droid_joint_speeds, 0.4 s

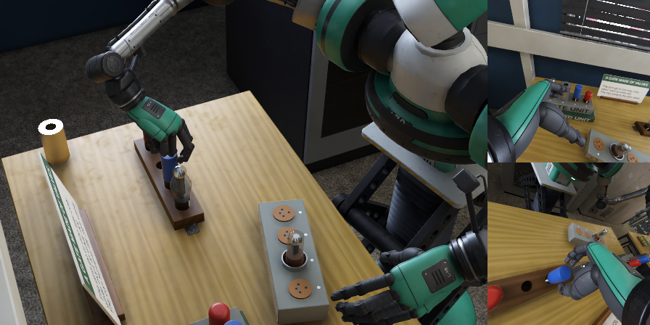R joints -58 128 56 77 143 -91 -109, 482 -279 122, 0 0 -100, -57 82 0, 45, tips 15 17 124, 23 77 125, 6 76 125, -10 40 66, -21 39 60. L joints 25 41 22 128 72 -87 50, 466 255 259, 20 -71 -68, -98 -18 -10, 96, tips 15 12 123, 21 -106 124, 4 -106 125, -13 -107 122, -28 -104 102. Torso joints 233. Base. Camera 974 650 1080, -43 -58 -69, -81 59 0

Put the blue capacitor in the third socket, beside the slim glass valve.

[-0.04, 0.00, -0.01, 0.00, -0.01, 0.04, -0.03, 0.66, 0.000, 0.017, 0.000, -0.001, -0.016, 0.000, -0.001, -0.017, 0.001, 0.000, 0.000, 0.000, 0.000, 0.000, 0.000, 0.00, 0.00, 0.00, 0.00, 0.00, 0.00, 0.00, 0.00, 0.000, 0.000, 0.000, 0.000, 0.000, 0.000, 0.000, 0.000, 0.000, 0.000, 0.000, 0.000, 0.000, 0.000, 0.000, 0.000, 0.000, 0.000, 0.000]
